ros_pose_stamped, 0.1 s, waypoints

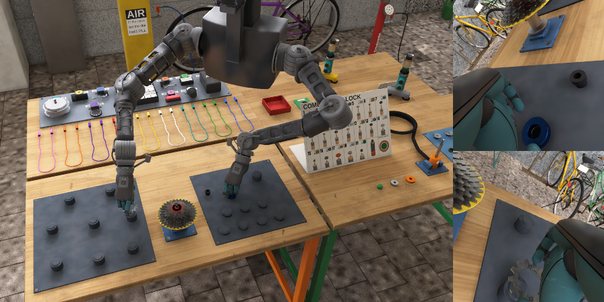R 713 -174 61, 1 1 -100, 94 34 1, 32, tips 15 15 110, 15 79 110, 6 44 68, -10 42 60. L 458 137 26, 1 0 -100, -100 9 -1, 29, tips 16 -16 107, 16 -78 107, 6 -43 74, -10 -41 66. Base. Camera 1618 552 1303, -71 -27 -65, -37 93 2
right_pose: {position: {x: 0.7127, y: -0.1739, z: 0.0607}, orientation: {x: 0.573, y: 0.819, z: 0.005, w: 0.001}}
right_gripper: {position: 0.0318}
right_thumb: {thumb_x: 0.0151, thumb_y: 0.0147, thumb_z: 0.1101}
right_index: {index_x: 0.0153, index_y: 0.0792, index_z: 0.1103}
right_middle: {middle_x: 0.0063, middle_y: 0.0440, middle_z: 0.0675}
right_ring: {ring_x: -0.0098, ring_y: 0.0415, ring_z: 0.0604}
left_pose: {position: {x: 0.4580, y: 0.1365, z: 0.0264}, orientation: {x: -0.675, y: 0.738, z: -0.004, w: 0.006}}
left_gripper: {position: 0.0293}
left_thumb: {thumb_x: 0.0164, thumb_y: -0.0163, thumb_z: 0.1068}
left_index: {index_x: 0.0160, index_y: -0.0778, index_z: 0.1073}
left_middle: {middle_x: 0.0064, middle_y: -0.0434, middle_z: 0.0741}
left_ring: {ring_x: -0.0097, ring_y: -0.0406, ring_z: 0.0657}
base: {forward: 0.0000, left: 0.0000, turn_left: 0.000}

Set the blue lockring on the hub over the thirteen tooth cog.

right_pose: {position: {x: 0.7121, y: -0.1747, z: 0.0609}, orientation: {x: 0.574, y: 0.819, z: -0.001, w: -0.004}}
right_gripper: {position: 0.0176}
right_thumb: {thumb_x: 0.0151, thumb_y: 0.0184, thumb_z: 0.1096}
right_index: {index_x: 0.0153, index_y: 0.0754, index_z: 0.1096}
right_middle: {middle_x: 0.0063, middle_y: 0.0439, middle_z: 0.0692}
right_ring: {ring_x: -0.0098, ring_y: 0.0416, ring_z: 0.0604}
left_pose: {position: {x: 0.4599, y: 0.1373, z: 0.0184}, orientation: {x: -0.677, y: 0.736, z: -0.006, w: 0.004}}
left_gripper: {position: 0.0297}
left_thumb: {thumb_x: 0.0163, thumb_y: -0.0162, thumb_z: 0.1067}
left_index: {index_x: 0.0159, index_y: -0.0778, index_z: 0.1072}
left_middle: {middle_x: 0.0064, middle_y: -0.0435, middle_z: 0.0738}
left_ring: {ring_x: -0.0097, ring_y: -0.0401, ring_z: 0.0650}
